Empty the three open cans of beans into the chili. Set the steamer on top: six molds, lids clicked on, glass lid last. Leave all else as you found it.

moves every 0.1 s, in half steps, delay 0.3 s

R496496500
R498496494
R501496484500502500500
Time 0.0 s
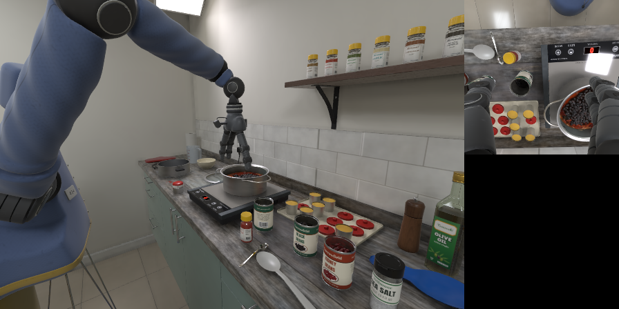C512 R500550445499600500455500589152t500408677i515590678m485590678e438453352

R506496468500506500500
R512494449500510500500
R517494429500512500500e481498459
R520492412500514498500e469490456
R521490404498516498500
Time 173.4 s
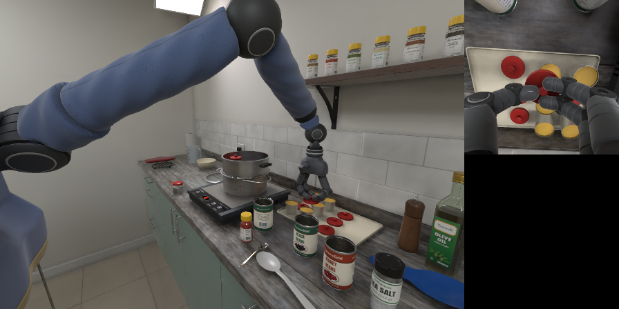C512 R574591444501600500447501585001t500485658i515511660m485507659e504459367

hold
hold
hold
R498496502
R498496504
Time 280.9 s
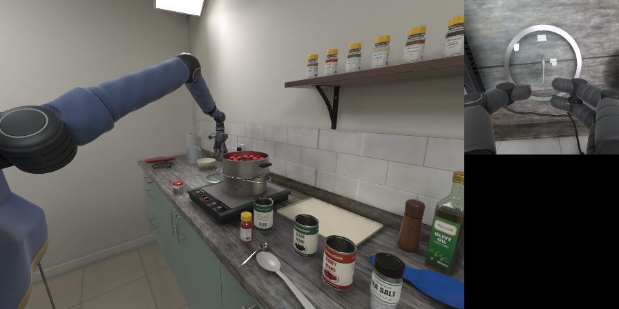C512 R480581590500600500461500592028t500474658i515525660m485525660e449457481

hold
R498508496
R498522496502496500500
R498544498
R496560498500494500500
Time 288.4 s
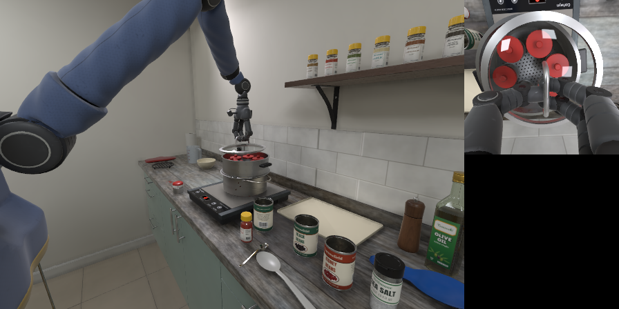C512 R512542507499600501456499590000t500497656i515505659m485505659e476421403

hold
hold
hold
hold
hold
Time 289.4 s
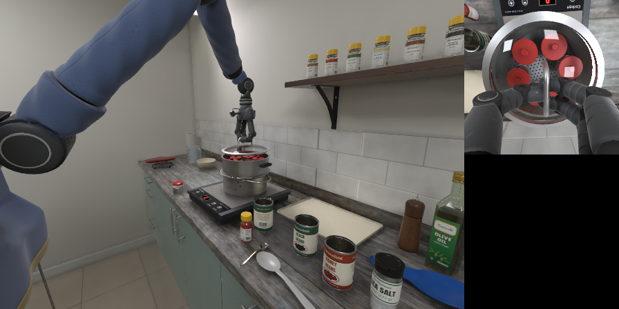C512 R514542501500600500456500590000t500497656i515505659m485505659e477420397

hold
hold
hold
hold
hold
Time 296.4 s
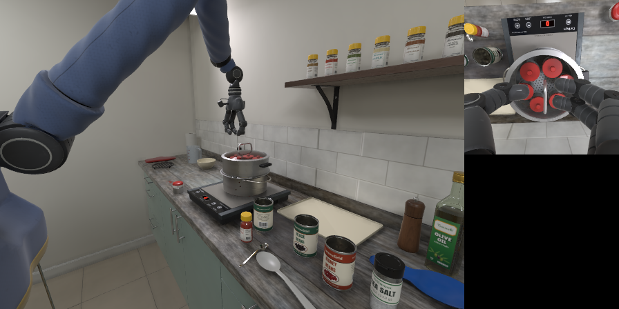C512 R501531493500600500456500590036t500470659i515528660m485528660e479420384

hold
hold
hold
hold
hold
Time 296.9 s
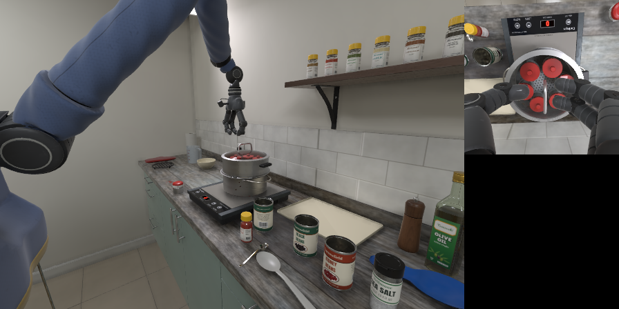C512 R501531493500600500456500590036t500470659i515528660m485528660e479420384

hold
hold
hold
hold
hold
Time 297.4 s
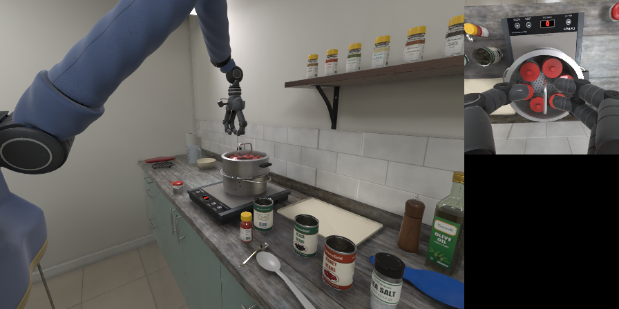C512 R501531493500600500456500590036t500470659i515528660m485528660e479420384

hold
hold
hold
hold
hold
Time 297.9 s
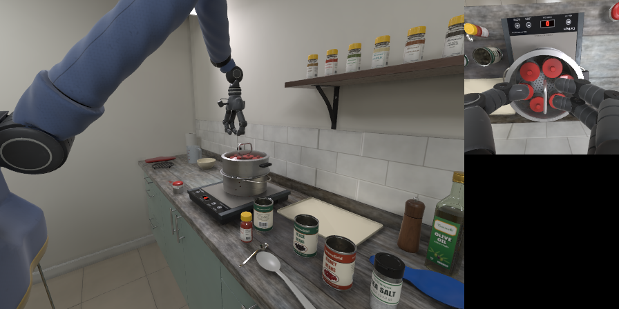C512 R501531493500600500456500590036t500470659i515528660m485528660e479420384

done
